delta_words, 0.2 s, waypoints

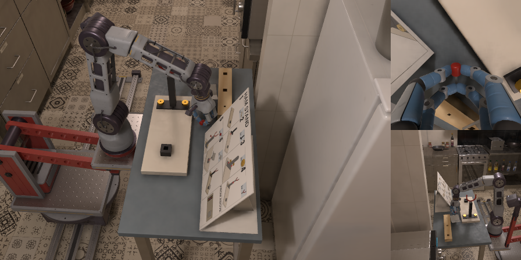R 21 1093 986, 9 99 11, -75 0 66, 11, tips 18 -13 146, 18 14 146, -18 6 143, -18 -3 143. Base. Camera 1121, -1 76 65, 100 2 0

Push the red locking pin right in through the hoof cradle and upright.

R up 12 close 11t500525487i500464479m500473483r500525484 B500500500
